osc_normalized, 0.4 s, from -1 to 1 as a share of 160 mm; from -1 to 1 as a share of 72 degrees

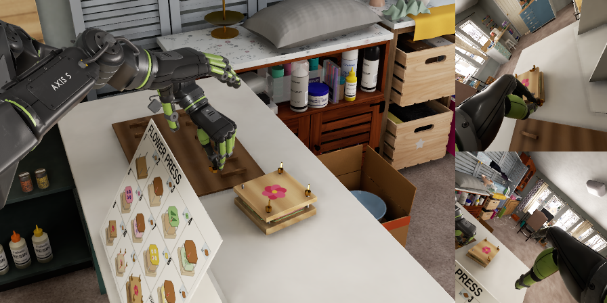R 451 -118 417, 36 21 -91, 78 46 42, 96, tips 15 -12 123, 21 106 124, 4 107 125, -13 107 122, -28 105 102. L 497 160 103, 8 -8 -99, -70 71 -11, 0, tips 15 -41 124, 18 -53 126, 6 -45 63, -10 -42 56, -22 -41 51. Base. Camera 410 -984 870, 8 84 -54, 99 -12 -4

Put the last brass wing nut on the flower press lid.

[0.000, -0.005, 0.000, 0.000, 0.000, 0.000, -1.00, 0.000, 0.000, 0.000, 0.000, 0.000, 0.000, 0.000, 0.000, 0.000, 0.000, 0.000, 0.000, 0.000, 0.000, 0.000, 0.281, -0.119, -0.019, 0.002, -0.002, 0.322, 1.00, 0.000, 0.000, 0.000, 0.000, 0.000, 0.000, 0.000, 0.000, 0.000, 0.000, 0.000, 0.000, 0.000, 0.000, 0.000, 0.000, 0.000, 0.000]
